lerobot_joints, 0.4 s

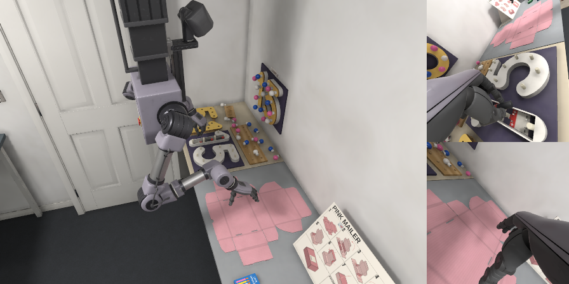R joints -33 8 138 0 -68 0, 295 -303 964, 1 -11 -99, 100 8 0, 96, tips 15 -12 123, 26 105 124, 5 106 125, -16 106 122, -40 102 103. L joints -41 48 127 49 -43 -28, 273 338 907, 3 5 -100, -68 74 2, 2, tips 14 -33 124, 21 -56 126, 5 -45 65, -12 -42 58, -28 -40 52. Torso joints 583. Base. Camera -111 -1155 2082, 23 74 -63, 95 -31 -2
{"right_j1.pos": -32.8, "right_j2.pos": 8.0, "right_j3.pos": 138.1, "right_j4.pos": 0.2, "right_j5.pos": -68.2, "right_j6.pos": 0.0, "right_grip.pos": 100, "right_thumb_x.pos": 15.0, "right_thumb_y.pos": -12.1, "right_thumb_z.pos": 123.1, "right_index_x.pos": 25.9, "right_index_y.pos": 105.4, "right_index_z.pos": 124.4, "right_middle_x.pos": 5.0, "right_middle_y.pos": 106.3, "right_middle_z.pos": 125.3, "right_ring_x.pos": -16.1, "right_ring_y.pos": 106.2, "right_ring_z.pos": 121.7, "right_little_x.pos": -39.7, "right_little_y.pos": 102.0, "right_little_z.pos": 103.2, "left_j1.pos": -40.9, "left_j2.pos": 48.1, "left_j3.pos": 126.8, "left_j4.pos": 49.3, "left_j5.pos": -43.0, "left_j6.pos": -28.5, "left_grip.pos": 3, "left_thumb_x.pos": 14.5, "left_thumb_y.pos": -33.0, "left_thumb_z.pos": 124.4, "left_index_x.pos": 21.2, "left_index_y.pos": -56.0, "left_index_z.pos": 126.0, "left_middle_x.pos": 5.0, "left_middle_y.pos": -44.7, "left_middle_z.pos": 64.9, "left_ring_x.pos": -11.6, "left_ring_y.pos": -41.8, "left_ring_z.pos": 57.8, "left_little_x.pos": -27.6, "left_little_y.pos": -39.7, "left_little_z.pos": 52.2, "t1.pos": 582.8, "forward.pos": 0.0, "left.pos": 0.0, "turn_left.pos": 0.0}

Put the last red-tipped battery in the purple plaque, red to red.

{"right_j1.pos": -32.8, "right_j2.pos": 8.1, "right_j3.pos": 138.1, "right_j4.pos": 0.2, "right_j5.pos": -68.2, "right_j6.pos": 0.1, "right_grip.pos": 100, "right_thumb_x.pos": 15.0, "right_thumb_y.pos": -12.0, "right_thumb_z.pos": 123.1, "right_index_x.pos": 25.9, "right_index_y.pos": 105.4, "right_index_z.pos": 124.4, "right_middle_x.pos": 5.0, "right_middle_y.pos": 106.3, "right_middle_z.pos": 125.3, "right_ring_x.pos": -16.1, "right_ring_y.pos": 106.2, "right_ring_z.pos": 121.8, "right_little_x.pos": -39.7, "right_little_y.pos": 102.0, "right_little_z.pos": 103.2, "left_j1.pos": -34.4, "left_j2.pos": 49.7, "left_j3.pos": 119.1, "left_j4.pos": 70.1, "left_j5.pos": -51.8, "left_j6.pos": -56.5, "left_grip.pos": 0, "left_thumb_x.pos": 16.1, "left_thumb_y.pos": -40.9, "left_thumb_z.pos": 122.5, "left_index_x.pos": 20.2, "left_index_y.pos": -48.9, "left_index_z.pos": 123.7, "left_middle_x.pos": 5.0, "left_middle_y.pos": -44.5, "left_middle_z.pos": 65.0, "left_ring_x.pos": -11.5, "left_ring_y.pos": -41.8, "left_ring_z.pos": 57.8, "left_little_x.pos": -27.2, "left_little_y.pos": -39.0, "left_little_z.pos": 52.2, "t1.pos": 582.8, "forward.pos": 0.0, "left.pos": 0.0, "turn_left.pos": 0.0}
